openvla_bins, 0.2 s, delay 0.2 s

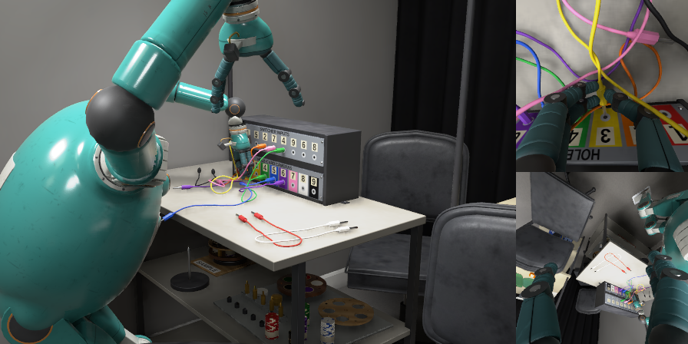R -3 -126 956, 16 84 52, -96 1 28, 126, tips 0 -75 146, 12 74 147, -12 74 147. L -49 6 1910, 13 96 26, -46 -18 87, 5, tips 0 11 145, 12 -12 147, -12 -10 146. Base. Camera 490, 0 -97 -23

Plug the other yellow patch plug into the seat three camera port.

128 128 128 128 128 128 255 128 128 128 128 128 128 128 128 128 126 129 127 128 128 129 0 128 126 126 128 130 126 128 130 126 128 128 128
